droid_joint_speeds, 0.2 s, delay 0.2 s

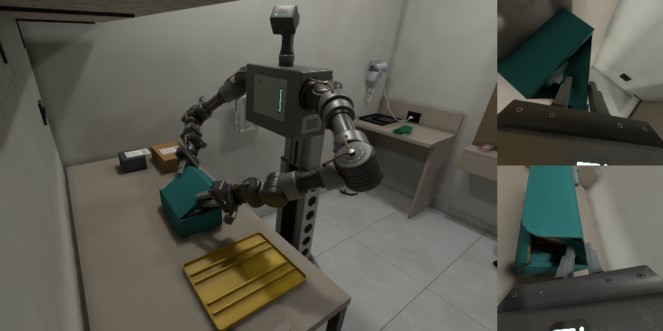R joints 41 39 -72 116 -5 -27 -11, 529 -37 124, 59 74 -33, 50 -1 86, 22. L joints 68 56 -105 111 3 -1 -4, 540 168 118, 48 -79 -39, 49 -14 86, 31. Torso joints 814. Base. Camera 867 903 633, -52 -74 -43, -82 57 2

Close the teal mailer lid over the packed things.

[0.68, 0.33, -0.15, 0.39, -0.94, -0.07, 0.66, 1.00, 0.76, -0.56, -0.33, -0.21, -1.25, 0.00, -0.27, 0.43, 0.016, 0.000, 0.000, 0.00]
